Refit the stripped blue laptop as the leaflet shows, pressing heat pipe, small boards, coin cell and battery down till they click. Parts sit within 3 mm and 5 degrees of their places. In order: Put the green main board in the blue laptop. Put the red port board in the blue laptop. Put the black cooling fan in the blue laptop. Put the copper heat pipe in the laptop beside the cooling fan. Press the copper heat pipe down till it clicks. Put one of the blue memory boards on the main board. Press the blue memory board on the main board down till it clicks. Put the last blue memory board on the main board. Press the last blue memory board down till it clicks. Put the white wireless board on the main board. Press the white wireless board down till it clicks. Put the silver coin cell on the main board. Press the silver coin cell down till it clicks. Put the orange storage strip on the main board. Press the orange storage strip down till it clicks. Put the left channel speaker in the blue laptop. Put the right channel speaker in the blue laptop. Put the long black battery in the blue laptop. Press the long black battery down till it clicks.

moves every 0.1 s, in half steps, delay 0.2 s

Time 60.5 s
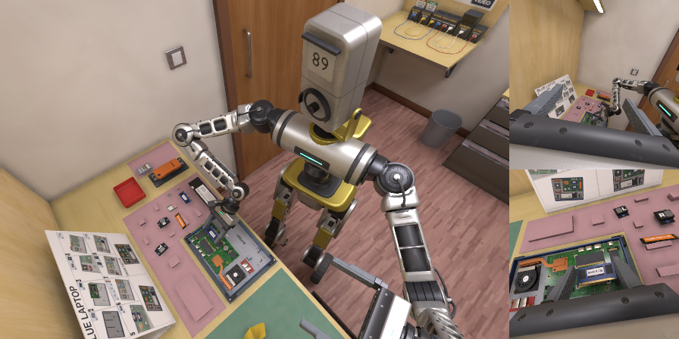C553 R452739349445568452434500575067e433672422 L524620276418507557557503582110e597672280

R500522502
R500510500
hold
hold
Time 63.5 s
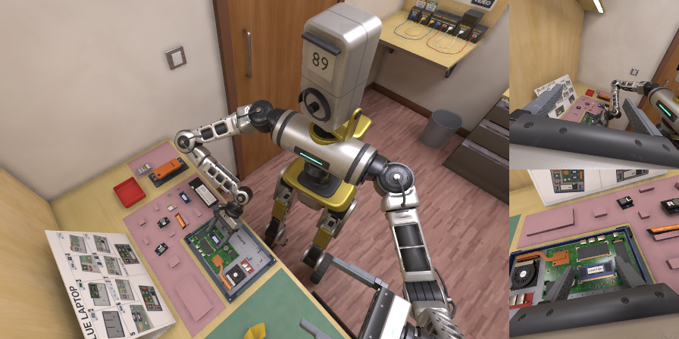C553 R454744349445568452435500576073e434676418 L524620276418507557557503582110e597672280

R500500500500500500460
R500500500500500500470
hold
hold
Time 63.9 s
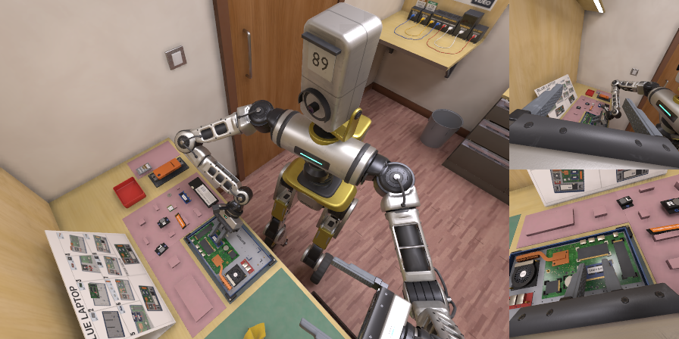C553 R454744349445568452435500576013e434676418 L524620276418507557557503582110e597672280

R500502500
R500508500
R500516500
R502518500
R504518502
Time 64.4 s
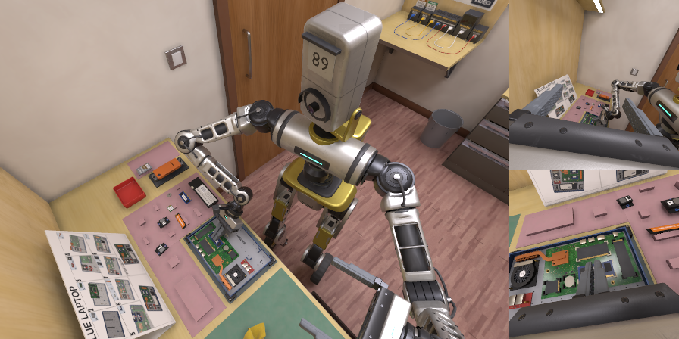C553 R454745349445568453435500576004e434677418 L524620276418507557557503582110e597672280

R503524506
R501528508
R501528508
hold
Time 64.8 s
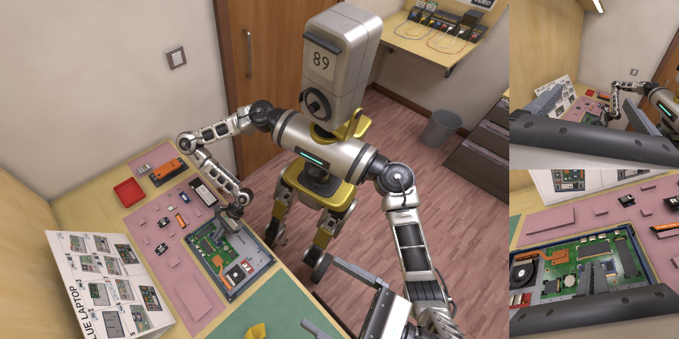C553 R454746349444567451435501576004e435678417 L525619276418507557557504582110e597672280

hold
R499504508
R493482511508500495540
R476462521502502498540
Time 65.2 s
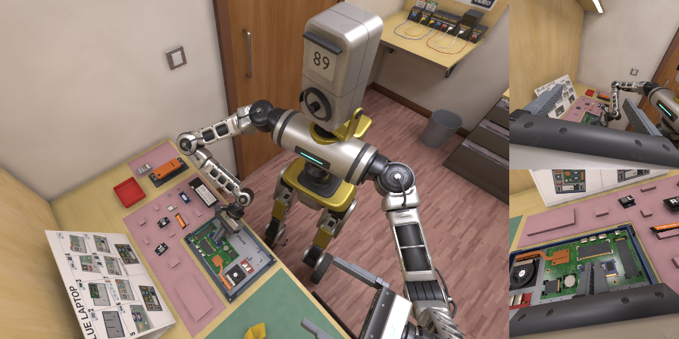C553 R455746348443566450435501576004e435679417 L525620276418507557557504582110e597672280

R463454544500502500540e485448564
R447470568500500500533
R436490580
R431500586
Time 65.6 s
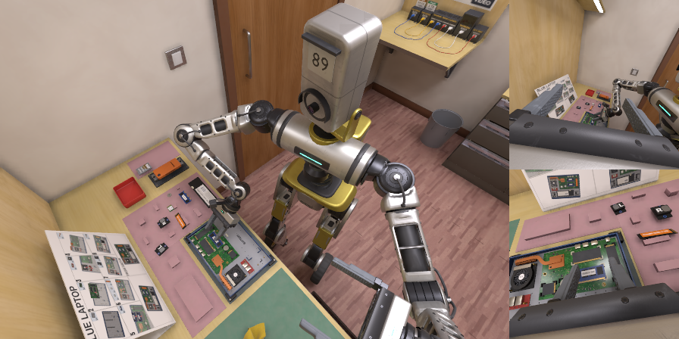C553 R450739354444568453435500576052e433672425 L525620276418507557557503582110e597672280

R431500586
R431500586
R431502586500500502500
R431500586
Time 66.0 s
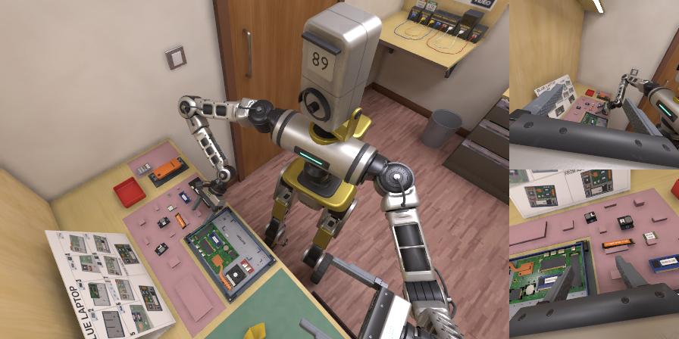C553 R435738373444568452435500576075e437660451 L524619276418507557557503582110e597672280

R435500584498502500500
R442506575e540474550
R452514560
R474526533
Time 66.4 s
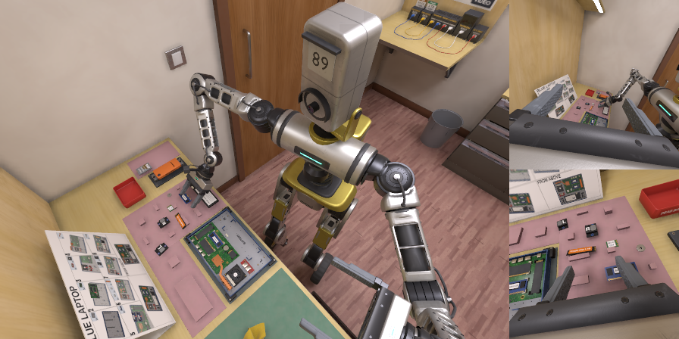C553 R421738392444567452436500577075e448650468 L524619276418507557557503582110e597672280

R491534511
R498522500500500502500
hold
hold
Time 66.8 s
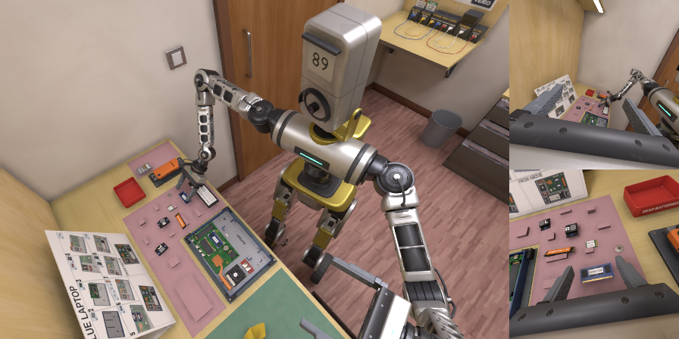C553 R414743400444567452436501577075e450649470 L524619276418507557557503582110e597672280

hold
R500510496
R501518494500498500500
R502522496
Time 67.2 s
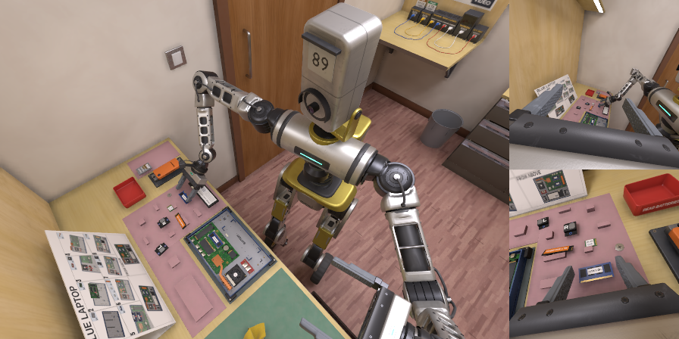C553 R414744400443567452436500577075e449650470 L524619276418507557557503582110e597672280

R500518500
R500510500
hold
hold
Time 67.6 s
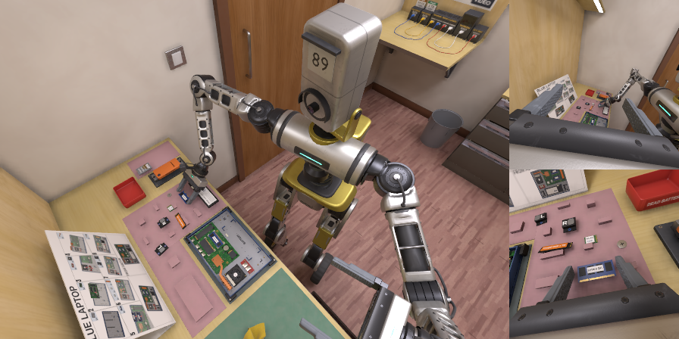C553 R414748399444567452435500576075e446652466 L524620276418507557557503582110e597672280

R500500500500500500488
hold
hold
hold
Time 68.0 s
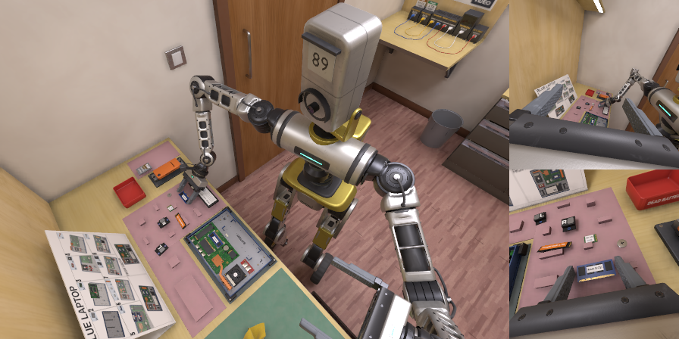C553 R414748399443567452435500576067e446652466 L524620276418507557557503582110e597672280

R500498500500500500496
R500480500
R502462496
R512450479
R524448459
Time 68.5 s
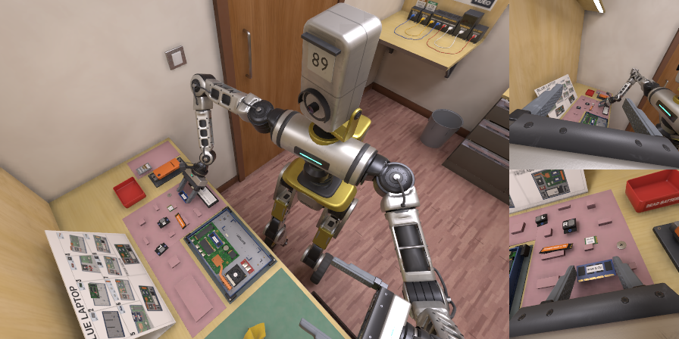C553 R414746399443567452435500576067e447651467 L524620276418507557557503582110e597672280

R535468436
R543490419
R547500412
R549500412
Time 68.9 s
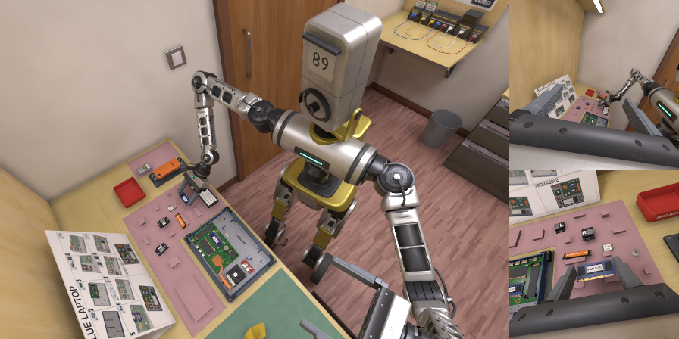C553 R420737388443567452435500576067e448650469 L525619276418507557557504582110e597672280

R549500412
R549500412
R548500410
R549500412
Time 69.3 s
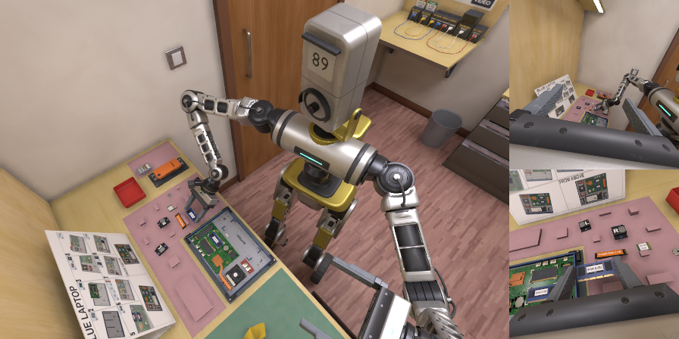C553 R431737369443567452435500576067e438659452 L524620276418507557557503582110e597672280

R547500414e484534395
R545502418
R533512436
R524526459
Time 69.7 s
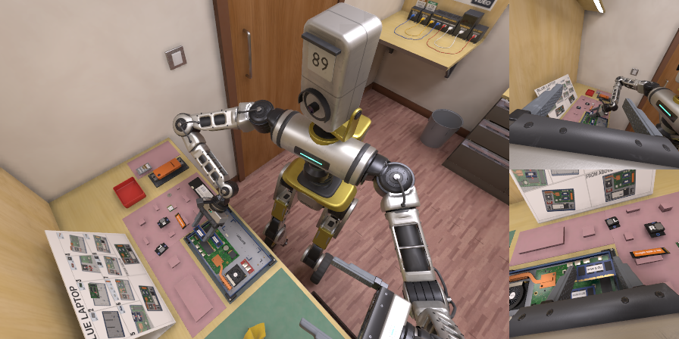C553 R441737350443567452435500576067e432668430 L524619276418507557557503582110e597672280

R512532481500498498500
R503532494
R500522500
R500510500
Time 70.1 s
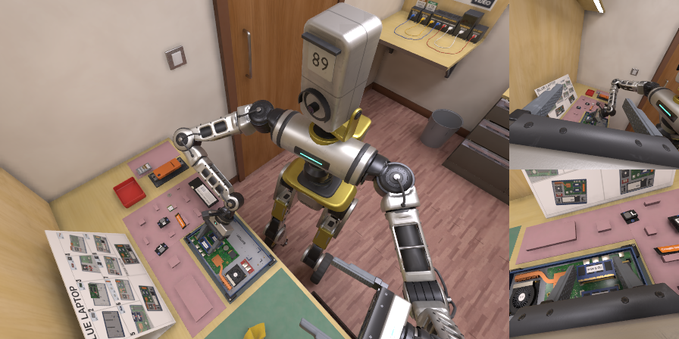C553 R445743342444567452435500576067e433674418 L524620276418507557557503582110e597672280

hold
hold
hold
R500502502500502500500
R500506504
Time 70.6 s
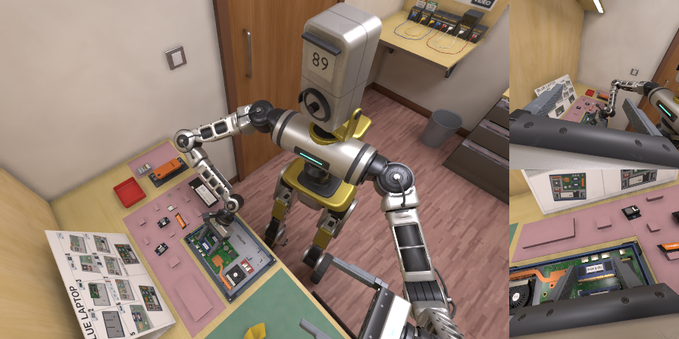C553 R445745342444567451434500576067e434675417 L524620276418507557557503582110e597672280

R502510502
R500510500
R500506500
hold
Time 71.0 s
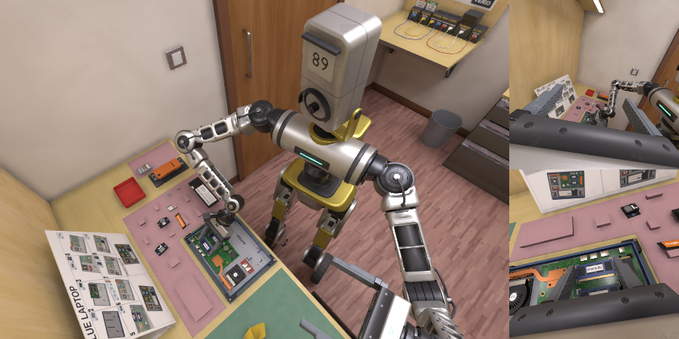C553 R446747342444567452435500576067e434676417 L524620276418507557557503582110e597672280

hold
R500504502500500500510
R500504502502500500506
hold
hold
